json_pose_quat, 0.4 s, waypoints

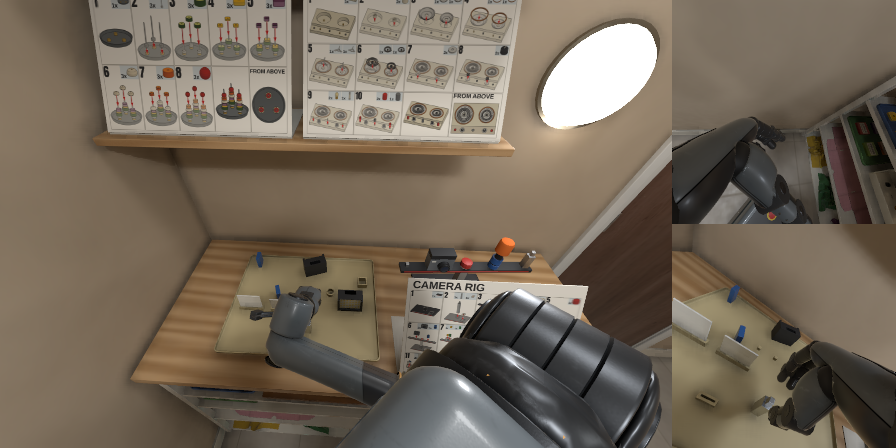R 450 -221 987, 0 1 -100, 65 -76 -1, 34, tips 17 21 124, 26 72 124, 6 72 125, -13 40 66. L 245 303 725, 26 -76 -60, -49 -64 59, 96, tips 17 13 122, 29 -106 123, 6 -107 125, -18 -107 121. Base. Head -40 42. Camera 114 -54 1656, 57 -48 -67, -64 -77 0
{"right": {"position": [0.450, -0.221, 0.987], "rotation": [0.005, -0.938, -0.346, 0.000], "gripper": 0.034, "thumb": [0.017, 0.021, 0.124], "index": [0.026, 0.072, 0.124], "middle": [0.006, 0.072, 0.125], "ring": [-0.013, 0.040, 0.066]}, "left": {"position": [0.245, 0.303, 0.725], "rotation": [0.385, 0.875, -0.182, 0.229], "gripper": 0.096, "thumb": [0.017, 0.013, 0.122], "index": [0.029, -0.106, 0.123], "middle": [0.006, -0.107, 0.125], "ring": [-0.018, -0.107, 0.121]}, "base": [0.000, 0.000, 0.000], "head": [-0.697, 0.732]}

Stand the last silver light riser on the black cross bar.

{"right": {"position": [0.450, -0.222, 0.929], "rotation": [-0.002, -0.930, -0.366, -0.003], "thumb": [0.016, 0.022, 0.124], "middle": [0.006, 0.073, 0.125], "ring": [-0.013, 0.041, 0.066]}}
